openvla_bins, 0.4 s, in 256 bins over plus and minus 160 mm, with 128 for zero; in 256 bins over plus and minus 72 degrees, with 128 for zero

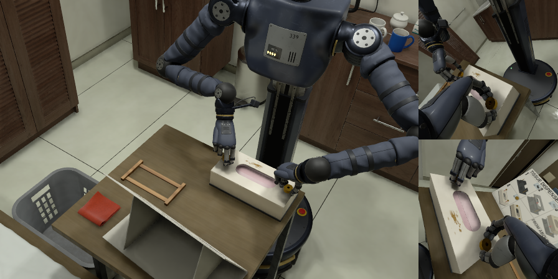R 62 60 1535, -6 73 68, 5 69 -73, 30, tips 14 23 124, 24 69 125, 6 68 126, -10 43 56, -22 42 51. L 256 158 1450, -5 73 68, 50 61 -62, 29, tips 15 -26 124, 24 -70 125, 6 -69 125, -10 -43 56, -22 -42 51. Base. Camera 1974, 5 -73 -69

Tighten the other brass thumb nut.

128 128 128 132 73 76 82 128 128 128 128 128 128 128 129 128 128 127 131 128 127 129 128 128 128 132 73 76 81 128 129 128 128 128 128 128 127 128 128 129 132 128 130 131 128 128 128
